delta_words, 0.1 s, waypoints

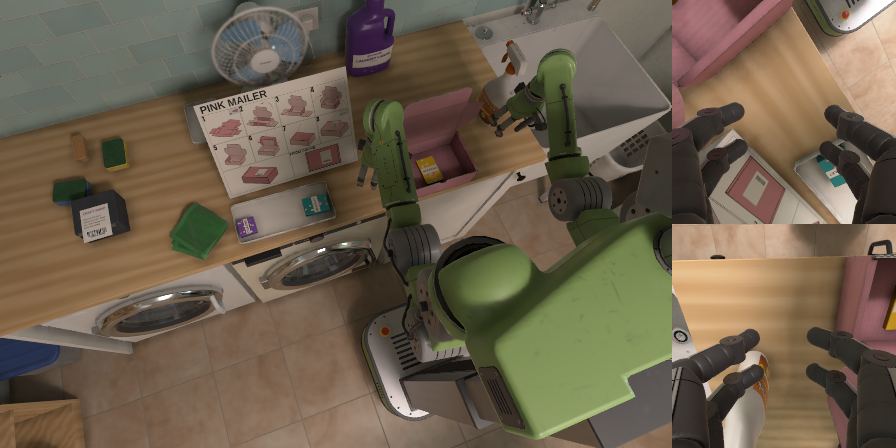R 521 970 693, -3 100 8, -94 0 -34, 40, tips 18 -28 146, 18 28 147, -18 28 147, -18 -28 147. L 124 1004 555, 0 100 0, -32 0 -95, 68, tips 18 42 147, 18 -42 147, -18 -42 147, -18 42 146. Base. Camera 2021, 2 93 36, 100 -2 0

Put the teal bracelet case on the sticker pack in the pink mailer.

R right 1 tipaway 0 close 1t500500500i500500500m500500500r500500500 L left 48 near 16 ccw 13 open 1t500500500i500500500m500500500r500500500 B500500500
